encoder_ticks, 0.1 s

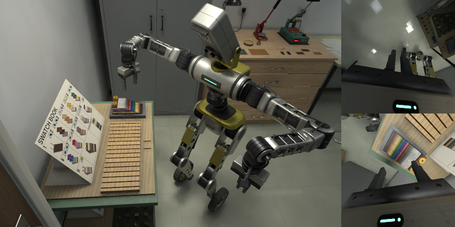R joints 123 85 -104 121 -78 104 120, 326 -366 190, 0 0 -100, 99 13 0, 70. L joints 113 72 -102 97 98 -99 25, 419 400 178, 0 0 -100, 1 -100 0, 14. Torso joints 397. Base. Camera 958 520 915, -56 -51 -65, -70 71 5
3445,3013,866,3419,1162,3236,3409,70,3332,2870,889,3149,3164,921,2330,14,397,0,0,2048

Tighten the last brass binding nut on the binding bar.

3455,3041,885,3463,1183,3263,3432,70,3332,2869,889,3148,3164,921,2330,14,397,0,0,2048
